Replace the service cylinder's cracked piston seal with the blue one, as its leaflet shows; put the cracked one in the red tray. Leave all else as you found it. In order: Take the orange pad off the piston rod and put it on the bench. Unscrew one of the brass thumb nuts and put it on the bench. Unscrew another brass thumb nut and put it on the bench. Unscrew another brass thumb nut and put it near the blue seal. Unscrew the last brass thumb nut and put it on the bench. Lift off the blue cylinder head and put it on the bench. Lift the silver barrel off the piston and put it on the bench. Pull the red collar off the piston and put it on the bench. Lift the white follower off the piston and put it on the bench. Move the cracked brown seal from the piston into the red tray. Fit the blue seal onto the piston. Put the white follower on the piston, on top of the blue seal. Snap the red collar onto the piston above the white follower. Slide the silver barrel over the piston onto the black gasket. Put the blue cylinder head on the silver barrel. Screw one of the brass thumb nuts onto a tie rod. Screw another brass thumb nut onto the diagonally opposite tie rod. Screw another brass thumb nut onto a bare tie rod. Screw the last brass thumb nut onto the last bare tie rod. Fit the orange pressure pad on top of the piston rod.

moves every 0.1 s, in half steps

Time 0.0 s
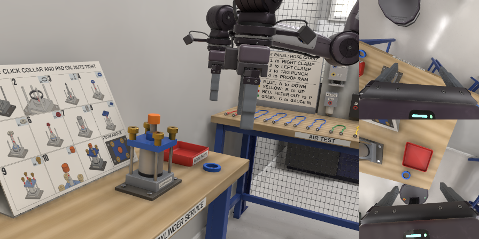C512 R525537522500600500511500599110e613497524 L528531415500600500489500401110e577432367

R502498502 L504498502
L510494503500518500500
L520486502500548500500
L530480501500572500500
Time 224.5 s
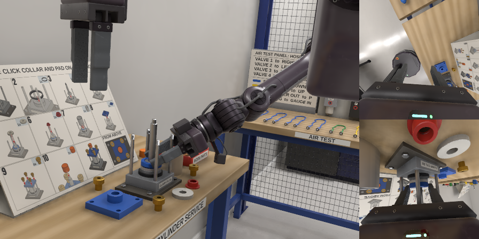C512 R484569465417550475529500404048e600500519 L467515378500600500447500585062e488437308

hold
hold
R504502500500500500510
hold
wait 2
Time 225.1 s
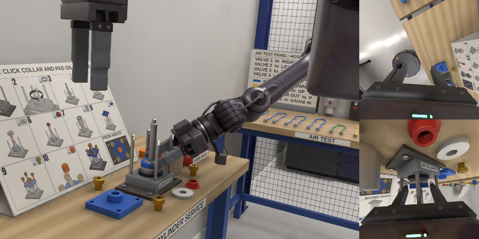C512 R485569465417550475529500404058e600500519 L467515378500600500447500585062e488437308

R510494503
R531488509
R555484515
R572482521
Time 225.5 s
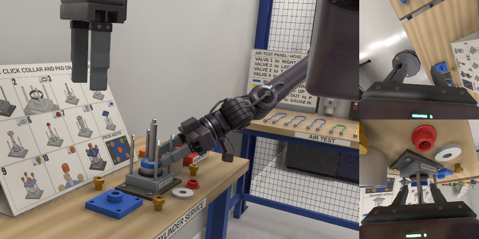C512 R491568467417550475529500404058e606496520 L467515378500600500447500585062e488437308

R571490510500510500500
R550506484500536502500
R534522459500558502500
R525528450500564502500e476632434
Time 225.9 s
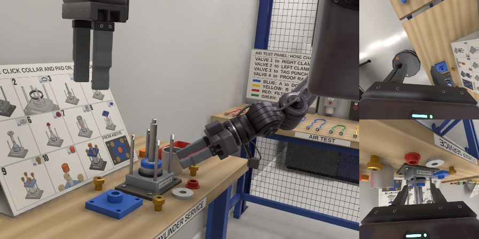C512 R502568466414549490512500401058e611500517 L468514379500600500447500585062e488437308

R521530450500564500500e473656397
R518528455500556498500e473642379
R515522465500542498500e482602390
R510514479500528500500
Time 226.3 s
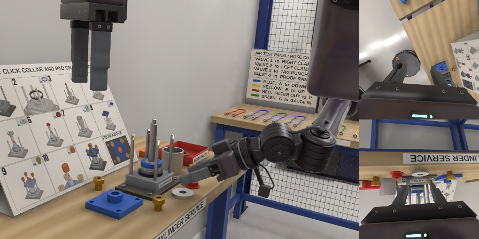C512 R506574456417550526469500405058e606528495 L467515378500600500447500585062e488437308

R505506490
hold
hold
hold
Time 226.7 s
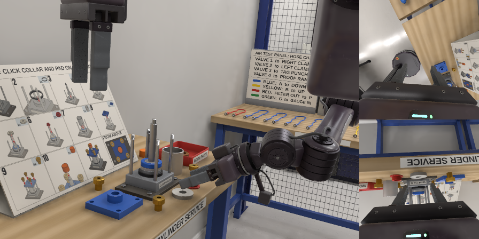C512 R507575454420550534461500408058e606531490 L467515378500600500447500585062e488437308

R492516501
R484534505
R488532505
R496522504
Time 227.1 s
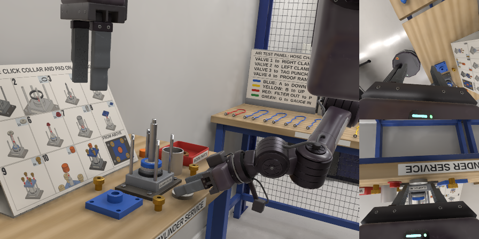C512 R504581455420550534461500408058e604532489 L467515378500600500447500585062e488437308

R500510500
hold
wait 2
R502500500500500500460
R502500502500500500460
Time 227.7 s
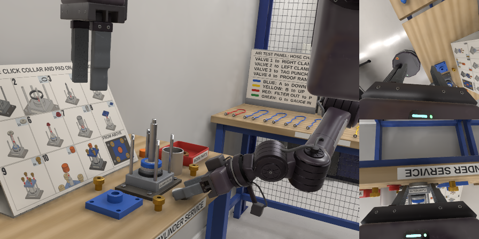C512 R504582455420550534461500408058e604532489 L467515378500600500447500585062e488437308

R502498500500500500460
hold
R504498500500500500460
R504500500500500500490
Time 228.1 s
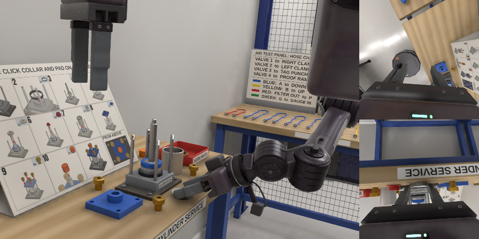C512 R504582455420550534461500408048e604532489 L467515378500600500447500585062e488437308

R502500500500500500490
R502498500500500500490
hold
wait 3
R502488500
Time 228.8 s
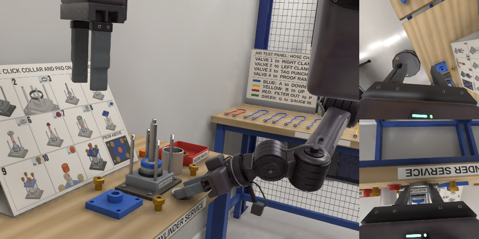C512 R504582455420550534461500408048e604532489 L467515378500600500447500585062e488437308

R500470500500498500500
R498440500500486500500
R496414500500474502500
R490402501500468502500
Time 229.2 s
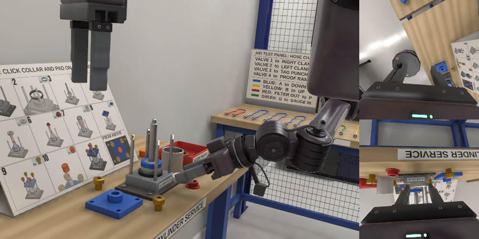C512 R503572455418550528468500405048e606527496 L467515378500600500447500585062e488437308

R484398505500466500500
R475400510498466500500
R471404513498468502500e509386581
R468416517500468502500e506390565
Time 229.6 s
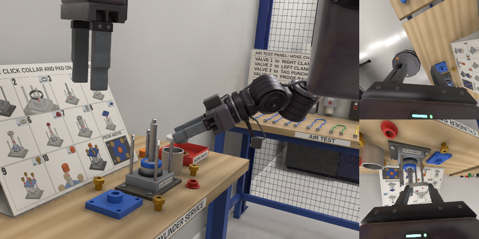C512 R498548457413549504495500400048e609506514 L467515378500600500447500585062e488437308

R466428521500470500500e506408545
R462440525500472498500e497430530
R453456534500470498500
R457484534498472498500
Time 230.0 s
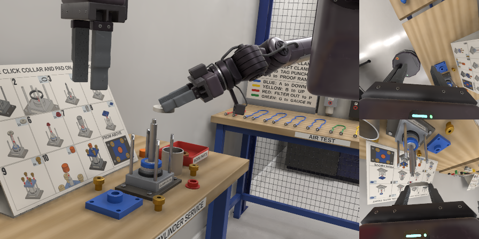C512 R490535461414549488515501401048e609491521 L467515378500600500447500585062e488436308

R476520520498478498500
R491540505500486500500
R500538498
R502526498500498500500
